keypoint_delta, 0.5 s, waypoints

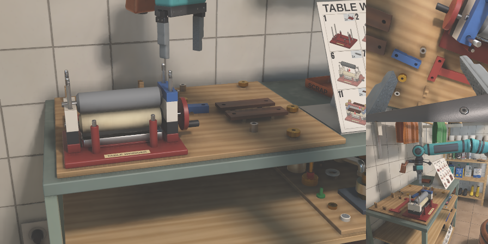R -5 208 1001, 0 100 -1, -67 -1 -75, 94. Camera 1149, 0 35 94, 100 1 0

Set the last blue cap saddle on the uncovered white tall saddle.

R520595564535499438463500565
